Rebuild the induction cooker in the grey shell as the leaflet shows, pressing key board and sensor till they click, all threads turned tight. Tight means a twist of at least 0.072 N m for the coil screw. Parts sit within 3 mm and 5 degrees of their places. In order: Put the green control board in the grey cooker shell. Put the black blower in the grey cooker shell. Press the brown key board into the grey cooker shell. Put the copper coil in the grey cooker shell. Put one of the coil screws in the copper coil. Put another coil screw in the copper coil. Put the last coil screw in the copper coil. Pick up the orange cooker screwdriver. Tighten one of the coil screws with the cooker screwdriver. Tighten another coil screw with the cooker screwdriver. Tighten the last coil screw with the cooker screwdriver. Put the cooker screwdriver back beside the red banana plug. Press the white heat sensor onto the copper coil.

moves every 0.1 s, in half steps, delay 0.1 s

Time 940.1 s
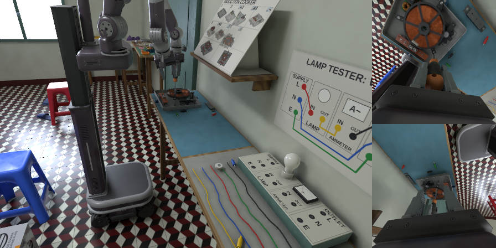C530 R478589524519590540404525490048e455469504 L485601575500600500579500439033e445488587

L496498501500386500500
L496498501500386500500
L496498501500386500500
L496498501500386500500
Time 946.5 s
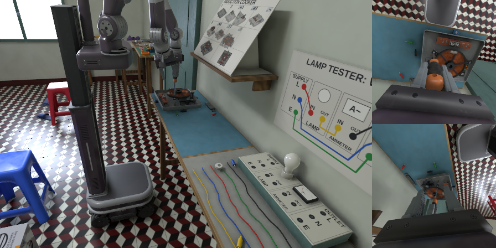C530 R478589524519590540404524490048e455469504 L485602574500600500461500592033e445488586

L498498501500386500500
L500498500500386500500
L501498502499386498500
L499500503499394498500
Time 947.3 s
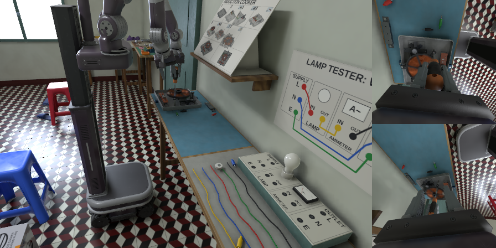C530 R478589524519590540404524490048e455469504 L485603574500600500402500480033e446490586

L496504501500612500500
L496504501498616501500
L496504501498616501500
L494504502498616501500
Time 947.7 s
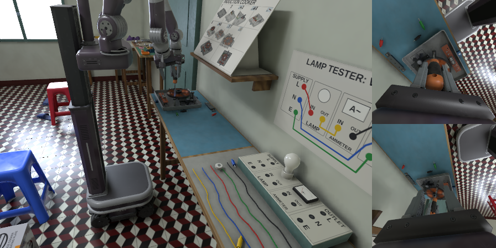C530 R478589524519590540404525490048e455469504 L485603574500600501416500554033e446490586

L494504502498616501500
L496504501500618500500
L497504503500618500500
L497504503498616501500
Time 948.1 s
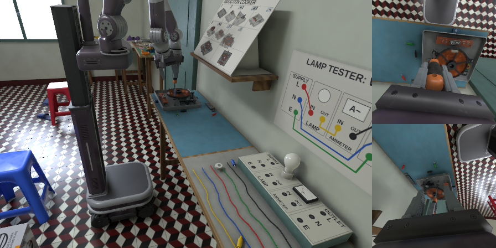C530 R478589524519590540404525490048e455469504 L485603574500600500488500599033e446490586

L497504503500616500500
L497504503500616500500
L497504503500616500500
L499504503500616500500
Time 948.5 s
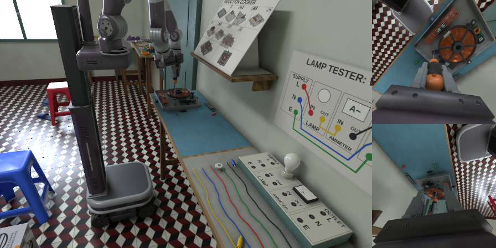C530 R478589524519590540404525490048e455469504 L485603575500600500569500572033e446489586

L499504503500616500500
L499504503500616500500
L498504501500616500500
L498504501500618500500
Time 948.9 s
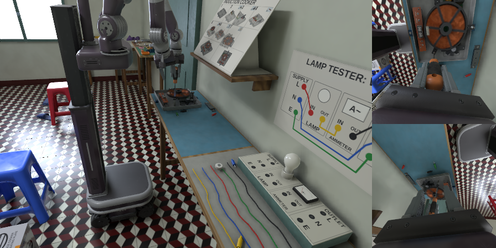C530 R478589524519590540404525490048e455469504 L485604575500600500600500494033e446490586

L498504501499616498500
L498504501499616498500
L498504501499618498500
L498504501500608500500
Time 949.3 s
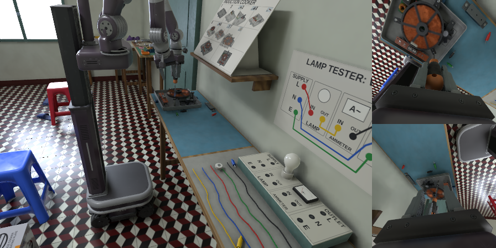C530 R478589524519590540404525490048e455469504 L485604575500600500558500419033e446490586

L498504501500568500500
hold
L497504503499506498500
hold
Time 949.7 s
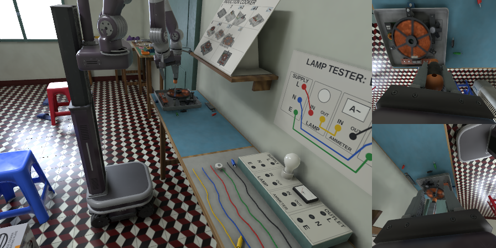C530 R478589524519590540404525490048e455469504 L485604574500600500511500401033e446490586

hold
L498496501
L498488501500492500500
L499486503500452500500
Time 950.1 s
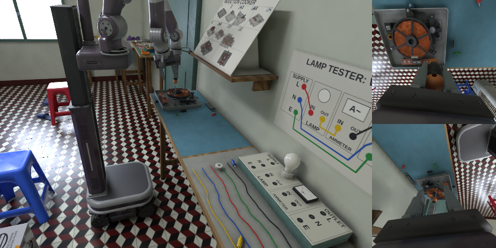C530 R478589524519590540404524490048e455469504 L485603575500600500510500401033e446490586

L497492503500408500500
L494496502500390500500
L496498501502386499500
L496498501502386499500
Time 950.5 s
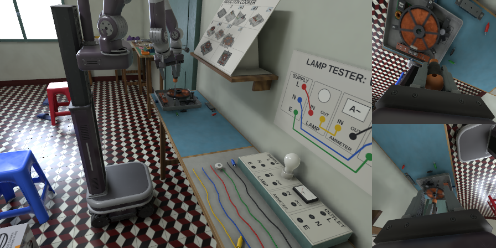C530 R478589524519590540404524490048e455469504 L485602575500600500564500423033e445489587

L496498501500386500500
L496498501500386500500
L496498501500386500500
L496498501500386500500
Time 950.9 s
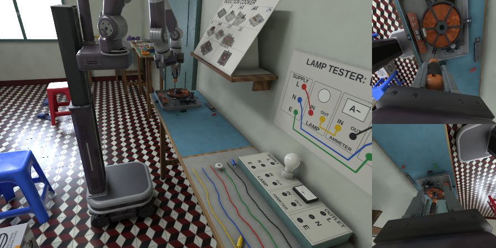C530 R478589524519590540404524490048e455469504 L485602575500600500600500499033e445489586

L496498501500386500500
L496498499502386499500
L497498499502386499500
L497498499499386498500
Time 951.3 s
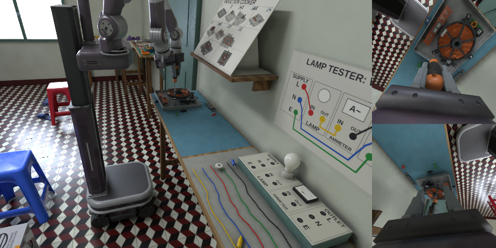C530 R478589524519590540404524490048e455469504 L485602575500600500564500577033e445489586

L498498501499386498500
L498498501500386500500
L498498501500386500500
L498498501499386498500
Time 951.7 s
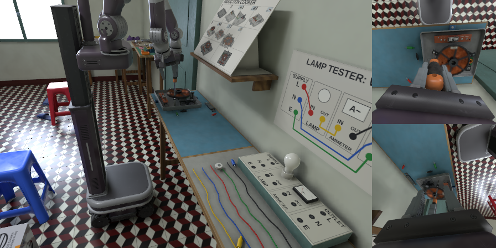C530 R478589524519590540404524490048e455469504 L485602574500600500482500598033e445489586

L498498501499386498500
L498498501500386500500
L500498500500386500500
L500498500500386500500
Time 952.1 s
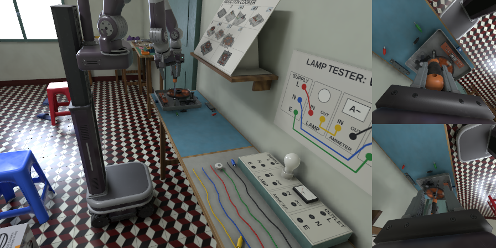C530 R478589524519590540404524490048e455469504 L485602574500600500413500549033e445489586

L498500501499394498500
L498506501501434497500
L498512501502486499500
L496510501500546500500
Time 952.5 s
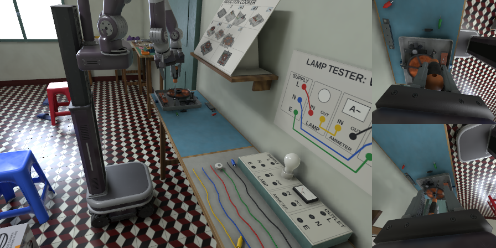C530 R478589524519590540404524490048e455469504 L485603574500600500402500479033e446489586

L496504501498592501500
L496504501498612501500
L496504501498616501500
L496504501498616501500
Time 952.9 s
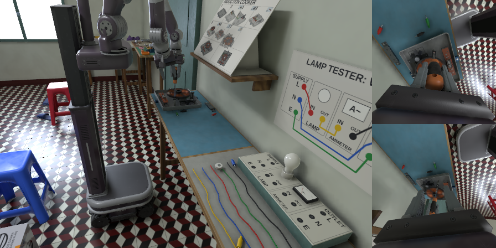C530 R478589524519590540404525490048e455469504 L485604574500600500406500535033e446490586

L494504502498616501500
L494504502500616500500
L494504502500616500500
L497504503498616501500
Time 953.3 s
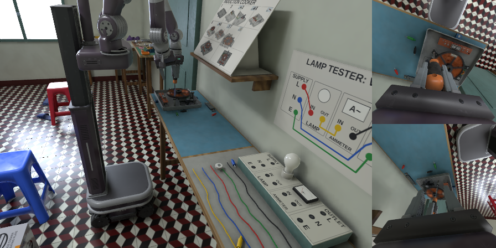C530 R478589524519590540404525490048e455469504 L485604574500600500467500594033e446490586

L497504503498618501500
L497504503500616500500
L496504501500616500500
L497504503500616500500
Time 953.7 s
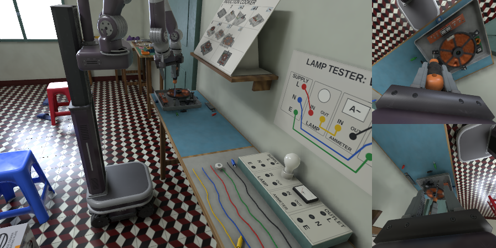C530 R478589524519590540404524490048e455469504 L485604575500600500552500586033e446490586

L497504503500616500500
L497504503500616500500
L499504503500616500500
L499504503500616500500
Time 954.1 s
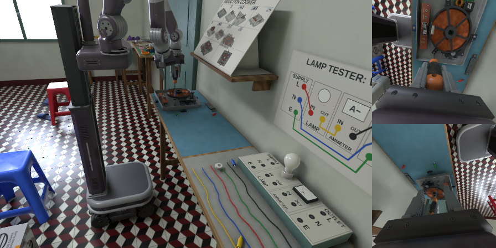C530 R478589524519590540404525490048e455469504 L485604575500600500599500515033e446490586

L498504501500616500500
L498504501499616498500
L498504501499616498500
L498504501499616498500
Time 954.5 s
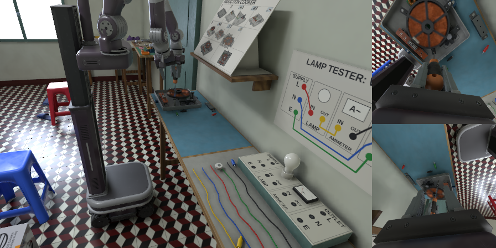C530 R478589524519590540404525490048e455469504 L485604575500600500575500433033e446490586

L498504501500608500500
L498504501500568500500
L496504501499524498500
hold
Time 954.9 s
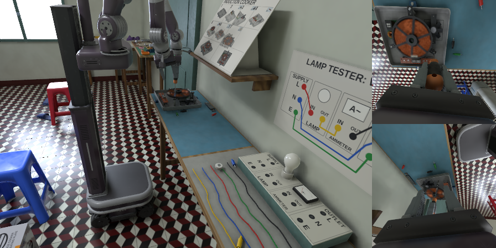C530 R478589524519590540404525490048e455469504 L486604575499600500513500401033e446490586

hold
L499496503
L499488503500494500500
L499486503500452500500
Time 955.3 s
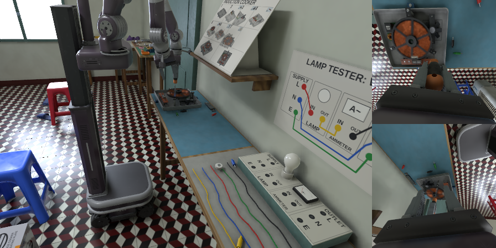C530 R478589524519590540404524490048e455469504 L485604575500600500511500401033e446490586

L496492501500408500500
L494496502500390500500
L494498502502386499500
L496498501502386499500
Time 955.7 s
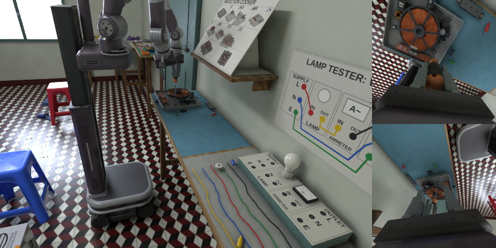C530 R478589524519590540404524490048e455469504 L485602575500600500564500423033e445489587

L496498501500386500500
L496498501500386500500
L496498501500386500500
L496498501500386500500
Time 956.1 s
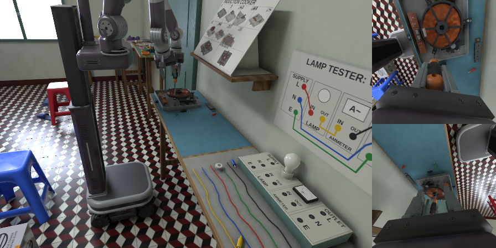C530 R478589524519590540404524490048e455469504 L485602575500600500600500499033e445489587

L496498499502386499500
L496498499502386499500
L497498499499388498500
L498498501499386498500
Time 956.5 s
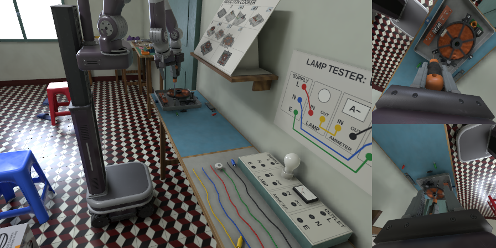C530 R478589524519590540404524490048e455469504 L485602575500600501564500577033e445489586

L496498501500386500500
L498498501500384500500
L498498501500386500500
L497498499499386498500
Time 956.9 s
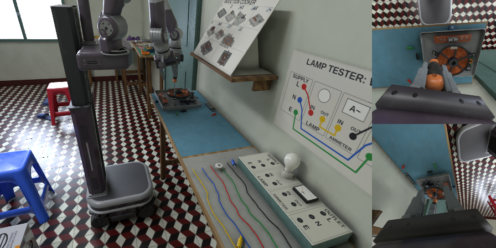C530 R478589524519590540404524490048e455469504 L485602574500600500482500598033e445489586

L499498498499386498500
L500498500500386500500
L499498503500386500500
L499498503499386498500
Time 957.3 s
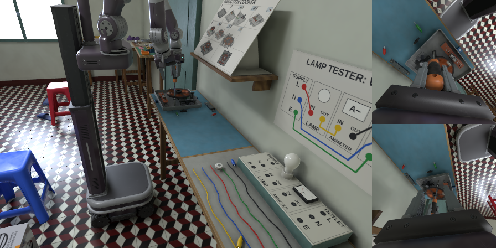C530 R478589524519590540404524490048e455469504 L485602574500600500413500549033e445489586

L499500503499392498500
L498508501500434500500
L498514501500486500500
L498508501500546500500
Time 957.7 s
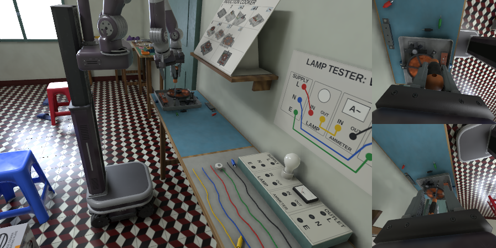C530 R478589524519590540404524490048e455469504 L485603574500600500402500479033e446490586

L496504499500592500500
L494504502499612498500
L494504502497616499500
L496504501500616500500
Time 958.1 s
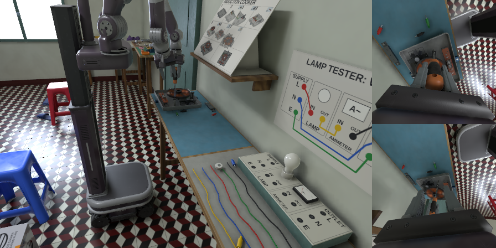C530 R478589524519590540404525490048e455469504 L485604574500600500406500535033e446490586

L496504501500616500500
L497504503500616500500
L497504503500616500500
L497504503500618500500
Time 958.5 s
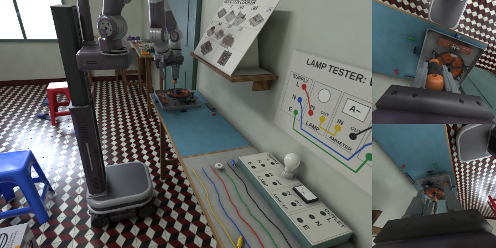C530 R478589524519590540404525490048e455469504 L485604574500600500467500594033e446490586

L497504503500616500500
L497504503500616500500
L497504503500616500500
L497504503500616500500
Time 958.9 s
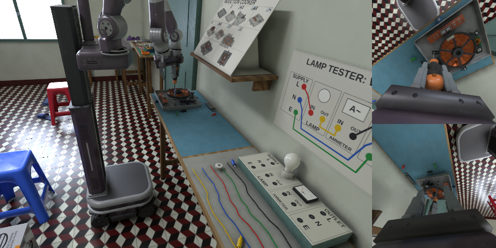C530 R478589524519590540404525490048e455469504 L485604575500600500552500585033e446490586

L499504503500616500500
L499504503500616500500
L499504503500616500500
L498504501500616500500
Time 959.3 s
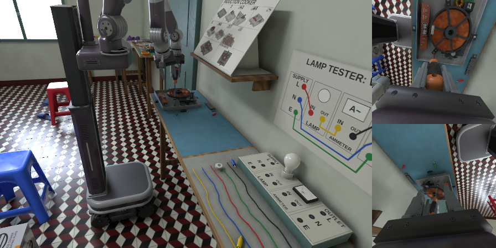C530 R478589524519590540404525490048e455469504 L485604575500600500599500515033e446490586

L498504501500616500500
L496504501499616498500
L496504501499616498500
L498504501500618500500
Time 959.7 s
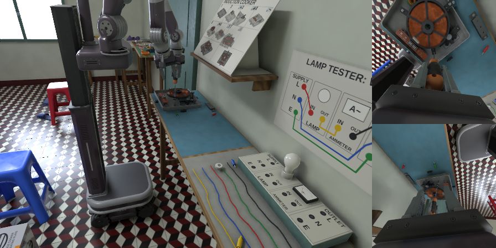C530 R478589524519590540404525490048e455469504 L485604575500600500575500434033e446490586

L498504501500610500500
L499504503500568500500
hold
hold
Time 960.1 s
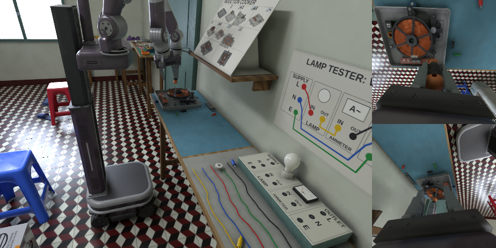C530 R478589524519590540404525490048e455469504 L486604575500600500512500401033e446490586

L496504501499502498500
hold
hold
L497496503
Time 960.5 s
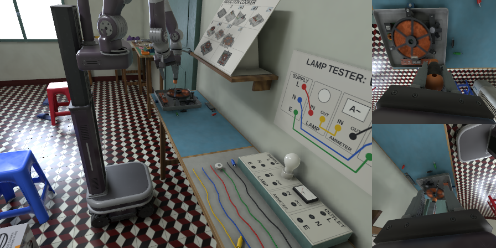C530 R478589524519590540404525490048e455469504 L485604575500600500511500401033e446490586

L497488503500494500500
L499486503500452500500
L496492501500408500500
L494496502500390500500
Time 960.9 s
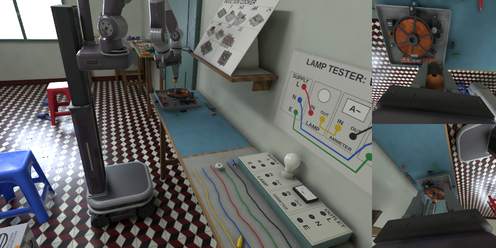C530 R478589524519590540404524490048e455469504 L486602575500600500527500404033e446489587

L496498501502386499500
L496498501502388499500
L496498501500386500500
L496498501500386500500
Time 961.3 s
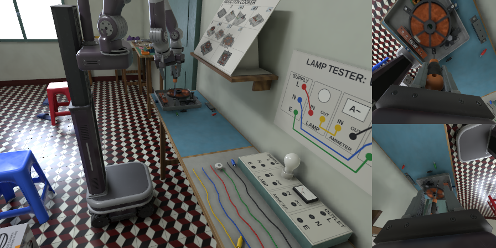C530 R478589524519590540404524490048e455469504 L485602575500600500590500457033e445489586

L496498501500386500500
L496498499500386500500
L496498499500386500500
L496498499500386500500
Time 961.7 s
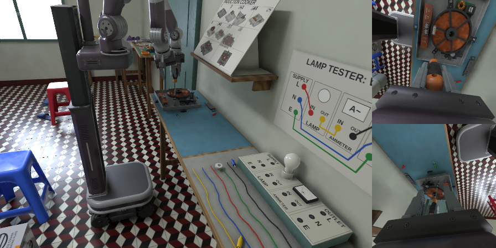C530 R478589524519590540404524490048e455469504 L485602575500600500591500542033e445489586

L498498501500386500500
L498498501500386500500
L498498501502386499500
L497498499502386499500
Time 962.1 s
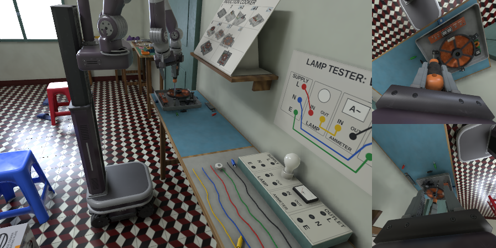C530 R478589524519590540404524490048e455469504 L485602575500600500526500597033e445489586

L497498499499386498500
L498498501499386498500
L498498501500384500500
L498498501500384500500
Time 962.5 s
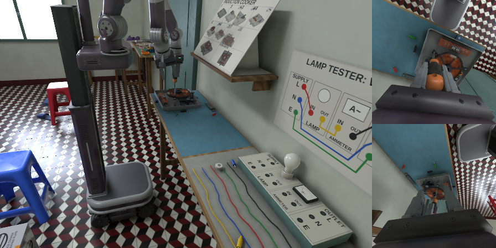C530 R478589524519590540404524490048e455469504 L485602574500600500442500582033e445489586

L500498500499386498500
L501498502501386497500
L499498503500394500500
L498506501500436500500
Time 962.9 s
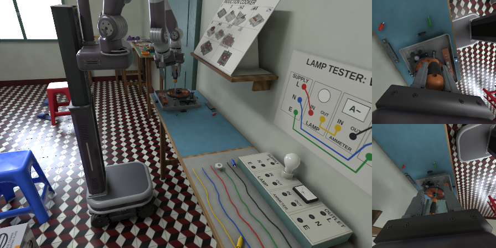C530 R478589524519590540404524490048e455469504 L485602574500600500400500507033e445489586

L498514501500486500500
L496510501500544500500
L496504501499592498500
L494504502499612498500
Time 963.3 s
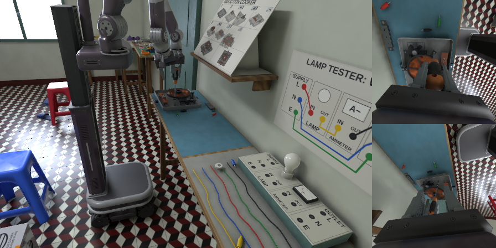C530 R478589524519590540404525490048e455469504 L485604574500600500400500493033e446490586

L496504501500616500500
L496504501500616500500
L497504503500616500500
L497504503498616501500
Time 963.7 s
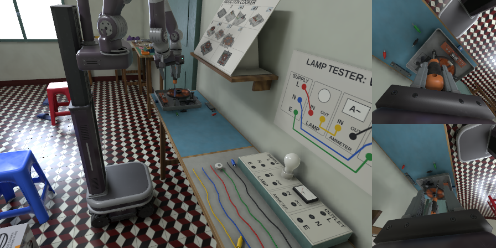C530 R478589524519590540404525490048e455469504 L485604574500600500430500571033e446490586

L497504503500616500500
L496504501500616500500
L497504503500616500500
L497504503500616500500
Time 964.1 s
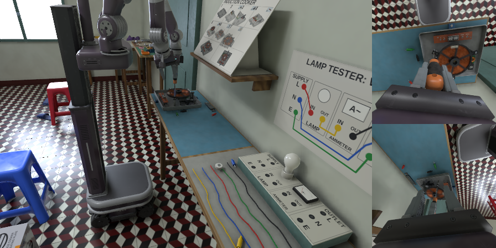C530 R478589524519590540404525490048e455469504 L485604574500600500510500599033e446490586

L497504503499616498500
L497504503499618498500
L499504503500616500500
L499504503500616500500
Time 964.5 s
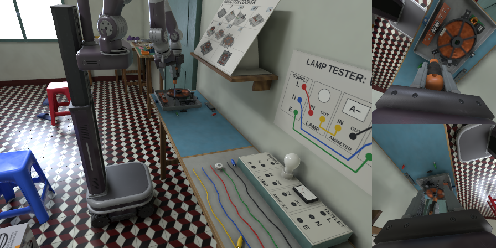C530 R478589524519590540404525490048e455469504 L485604575500600500583500556033e446490586

L499504503500616500500
L498504501499616498500
L498504501499618498500
L498504501499616498500
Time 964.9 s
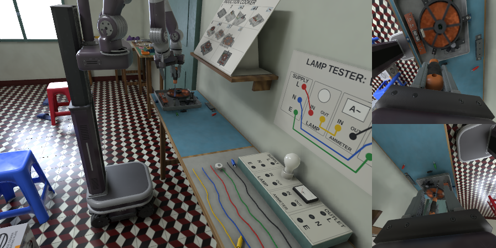C530 R478589524519590540404525490048e455469504 L485604575500600500596500472033e446490586

L498504501500616500500
L498504501500616500500
L498504501500608500500
L496504501499568498500
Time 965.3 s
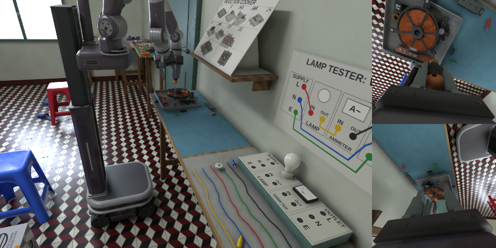C530 R478589524519590540404525490048e455469504 L485604575500600500540501408033e446490586

L497504503499524498500
hold
L499504503500502500500
hold
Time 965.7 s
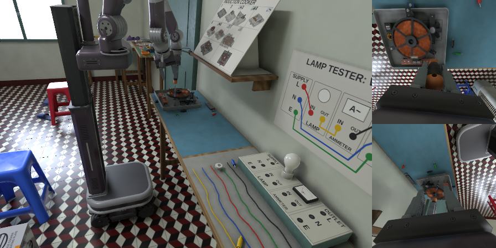C530 R478589524519590540404525490048e455469504 L485604575500600500511500401033e446490586

hold
L496494501
L496488501499494498500
L497488503500452500500
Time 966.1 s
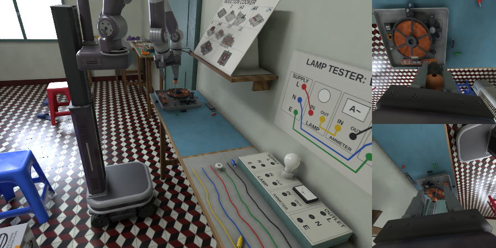C530 R478589524519590540404524490048e455469504 L486604575500600500510500401033e446490586

L497492503500408500500
L496496501500390500500
L496498501500386500500
L496498501502386499500
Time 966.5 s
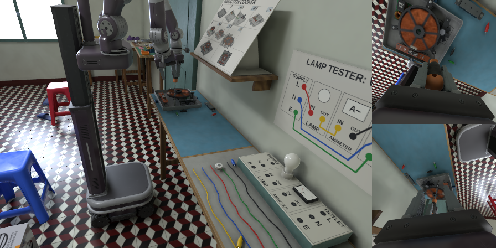C530 R478589524519590540404524490048e455469504 L485602575500600500563500423033e446489587

L496498501502386499500
L494498502500386500500
L496498501500386500500
L496498501500386500500
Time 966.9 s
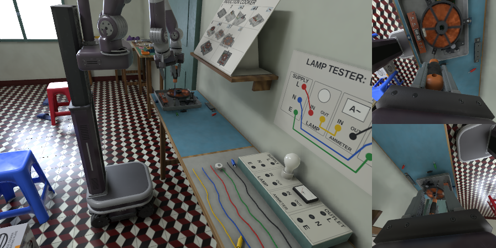C530 R478589524519590540404524490048e455469504 L485602575500600500600500500033e445489586

L496498499500386500500
L496498499500386500500
L497498499500386500500
L497498499502386499500
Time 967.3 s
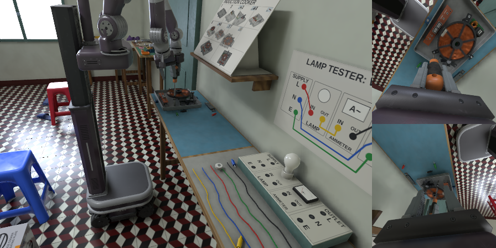C530 R478589524519590540404524490048e455469504 L485602575500600500564500577033e445489586

L498498501502386499500
L498498501499386498500
L498498501499386498500
L498498501500386500500
